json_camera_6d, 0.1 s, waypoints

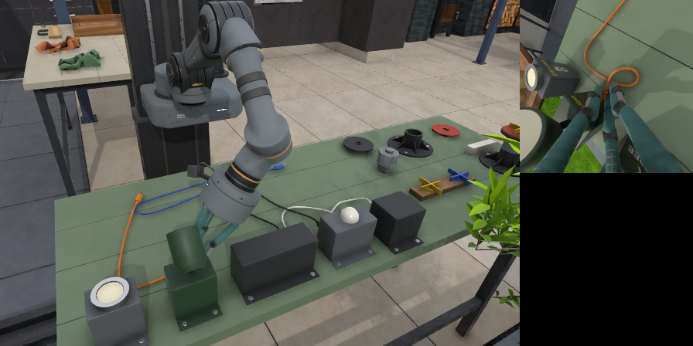R -146 176 696, -55 80 24, -23 -42 88, 18. Base. Camera 1391, 4 -83 -55
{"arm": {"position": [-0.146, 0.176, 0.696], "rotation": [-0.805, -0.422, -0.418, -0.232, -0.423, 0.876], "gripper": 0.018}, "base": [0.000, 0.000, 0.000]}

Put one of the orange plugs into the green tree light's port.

{"arm": {"position": [-0.139, 0.186, 0.682], "rotation": [-0.807, -0.422, -0.414, -0.237, -0.411, 0.880], "gripper": 0.000}, "base": [0.000, 0.000, 0.000]}
